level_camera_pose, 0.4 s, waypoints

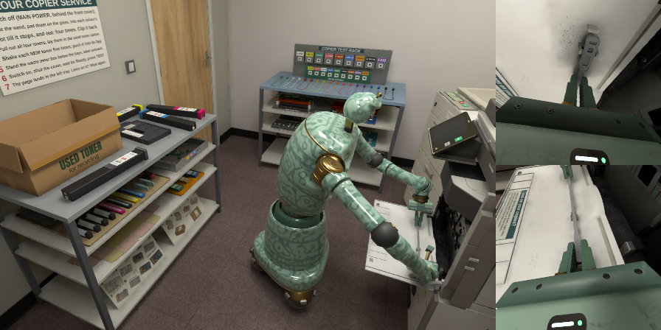R 782 1087 988, 40 53 75, 91 -13 -40, 12. L 893 1085 1240, -5 92 -40, 91 -12 -40, 7. Base. Camera 1629, 0 50 86, 100 0 0
R695772497540553575591487460012 L723771560495592460591488460007 B500500500

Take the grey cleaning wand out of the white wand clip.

R696771497541553575591486460000 L724770560495591459591487460000
